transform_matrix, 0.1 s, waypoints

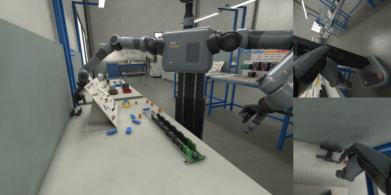R 311 -733 82, -14 25 -96, 31 -91 -28, 16, tips 17 24 123, 25 69 125, 6 44 75, -13 40 67. L 237 328 93, -3 -42 -91, 98 15 -10, 54, tips 17 1 123, 28 -94 125, 6 -44 75, -13 -40 66. Base. Camera 992 230 410, -84 -47 -27, -48 87 -3
right matrix: 0.941 0.311 -0.136 0.311 0.336 -0.908 0.251 -0.733 -0.045 -0.282 -0.958 0.082; gripper: 0.016; thumb: 0.017 0.024 0.123; index: 0.025 0.069 0.125; middle: 0.006 0.044 0.075; ring: -0.013 0.040 0.067
left matrix: -0.184 0.983 -0.028 0.237 0.892 0.155 -0.424 0.328 -0.412 -0.103 -0.905 0.093; gripper: 0.054; thumb: 0.017 0.001 0.123; index: 0.028 -0.094 0.125; middle: 0.006 -0.044 0.075; ring: -0.013 -0.040 0.066
base: 0.000 0.000 0.000

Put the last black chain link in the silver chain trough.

right matrix: 0.941 0.312 -0.131 0.312 0.335 -0.910 0.245 -0.732 -0.043 -0.275 -0.961 0.076; thumb: 0.017 0.023 0.123; index: 0.026 0.069 0.125
left matrix: -0.185 0.982 -0.034 0.237 0.892 0.154 -0.425 0.329 -0.412 -0.109 -0.905 0.093; index: 0.027 -0.094 0.125; ring: -0.013 -0.040 0.067
base: 0.000 0.000 0.001
